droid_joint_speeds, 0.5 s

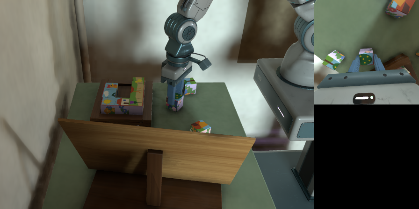R joints 10 31 22 120 -21 32 -117, 485 65 40, 1 0 -100, 57 82 1, 39. Torso joints 400. Camera 614 897 612, -7 -81 -58, -100 7 3

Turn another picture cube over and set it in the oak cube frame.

[0.05, -0.05, -0.05, -0.42, 0.23, 0.44, 0.26, 0.74, 0.000]
